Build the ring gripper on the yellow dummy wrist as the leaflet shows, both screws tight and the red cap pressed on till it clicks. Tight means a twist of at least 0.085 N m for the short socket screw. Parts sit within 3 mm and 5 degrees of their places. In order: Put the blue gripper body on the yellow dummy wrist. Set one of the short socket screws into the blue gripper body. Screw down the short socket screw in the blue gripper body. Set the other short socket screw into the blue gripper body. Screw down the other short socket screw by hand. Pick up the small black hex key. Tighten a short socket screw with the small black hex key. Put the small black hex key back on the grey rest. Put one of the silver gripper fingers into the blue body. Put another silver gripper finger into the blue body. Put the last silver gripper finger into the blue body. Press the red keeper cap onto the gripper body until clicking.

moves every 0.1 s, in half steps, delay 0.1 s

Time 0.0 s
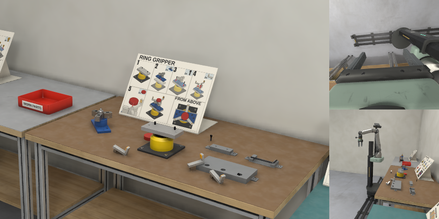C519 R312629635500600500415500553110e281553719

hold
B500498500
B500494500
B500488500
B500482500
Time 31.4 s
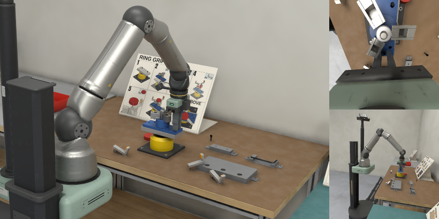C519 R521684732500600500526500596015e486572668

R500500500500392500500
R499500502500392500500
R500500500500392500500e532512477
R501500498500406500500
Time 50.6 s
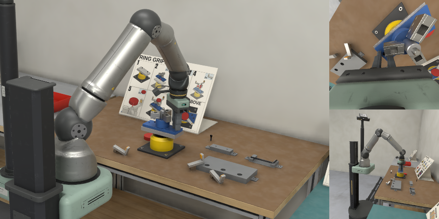C519 R520684732500600500452500588015e489573665

R500500500500430500500
R500500500500474500485
R499500502499534502500
R501500498499584502500
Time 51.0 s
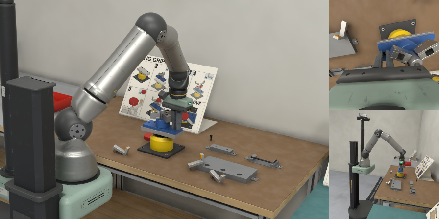C519 R520684732500600500428500570009e493575663

R501500498500606500500
R501500498500610500500
R501500498500608500500e475492518
R501500498498608499500
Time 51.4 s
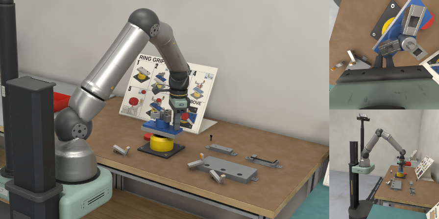C519 R520684732500600500501500600009e487572667

R501500498498608499500
R501500498498602499500
R503500500500570500500
R502500501500526500510
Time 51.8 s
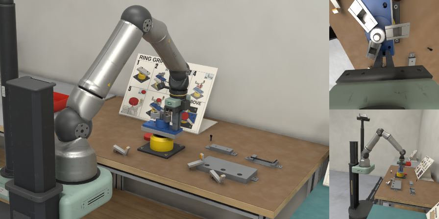C519 R520684732500600500566500575009e482571671

R502500501500468500506e513502490
R502500501500416500500
R503500500500394500500
R503500500501390498500
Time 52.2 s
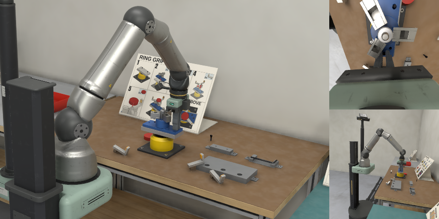C519 R520684732500600500523500597009e485572669

R501500498501390498500e529508477
R498502499500390500500
R499500502500390500500
R499500502500398500500
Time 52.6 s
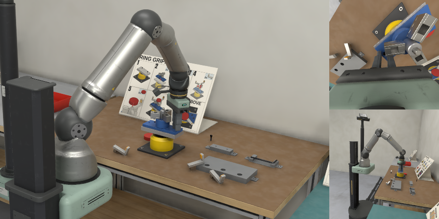C519 R521684732500600500452500588015e490573665

R500500500500430500500
R500500500500466500500
R500500500500488500500
R500500500
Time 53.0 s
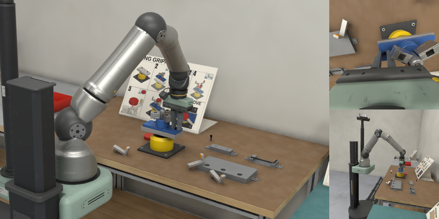C519 R520684732500600500419500558015e493575662

hold
hold
R500500500500546500485e493498505
R500500500500592500500
R499500502500608500500
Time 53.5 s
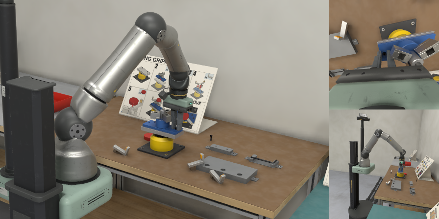C519 R520684732500600500434500575009e491574664

R501500498500610500500
R501500498500608500500
R501500498500608500500e478494518
R501500498500610500500
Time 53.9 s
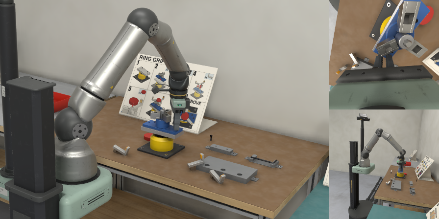C519 R520684732500600500501500600009e486572668

R500500500500602500500
R502500501498570499500
R502500501498526499510
R502500501500466500506
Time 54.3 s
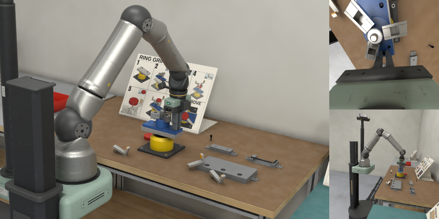C519 R520684732500600500566500575009e482571671

R500500500500416500500
R501500498500394500500e530506475
R500500500500390500500
R500500500500392500500
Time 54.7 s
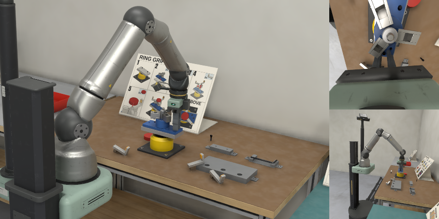C519 R520684732500600500522500598015e485572669

R497500500500392500500
R500500500499392502500e532512477
R500500500499398502500
R500500500500430500500
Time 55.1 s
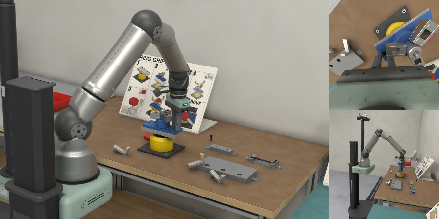C519 R520684732500600500443500582015e491574664

R500500500500474500485
R500500500500534500500
R500502500500584500500
R499500502500606500500e475490518
